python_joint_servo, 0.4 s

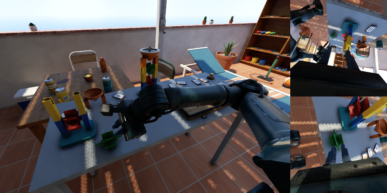R joints 80 46 -78 133 -118 70 -8, 409 -56 110, 44 42 -79, 87 0 49, 17. L joints 73 55 -38 81 -62 103 126, 481 280 259, 1 -73 -68, 100 2 0, 44. Torso joints 337. Base. Head -23 34. Camera 111 -34 443, 76 -32 -56, -39 -92 0
right.servo_j([1.389, 0.804, -1.368, 2.320, -2.066, 1.224, -0.142])
right.gripper.move(0.017)
left.servo_j([1.277, 0.967, -0.658, 1.407, -1.086, 1.803, 2.201])
left.gripper.move(0.044)
torso.move(0.337)
base.move(0.000, 0.000, 0.000)
head.move(-0.401, 0.598)

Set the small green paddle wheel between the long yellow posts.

right.servo_j([1.384, 0.792, -1.374, 2.316, -2.065, 1.209, -0.178])
